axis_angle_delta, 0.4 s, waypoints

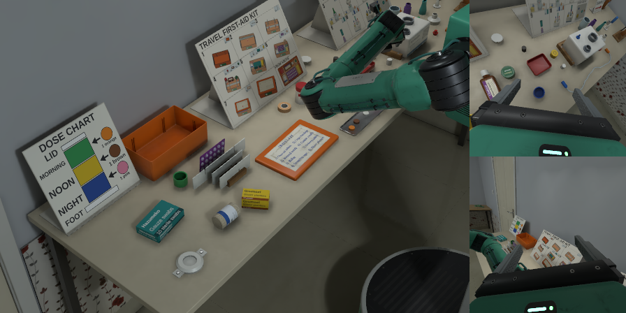R 501 -162 482, 66 75 -7, 73 -60 33, 110. L 547 -218 177, 43 -50 -75, -62 -76 16, 110. Base. Camera -461 1435 1319, 54 -53 -65, -70 -71 -1

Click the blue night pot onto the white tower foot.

right rotation: -0.77 -0.59 0.23 0.1
left position: -1.5 0.9 -1.8; rotation: 0.89 -0.05 -0.46 12.5
base: 0.0 0.0 0.0
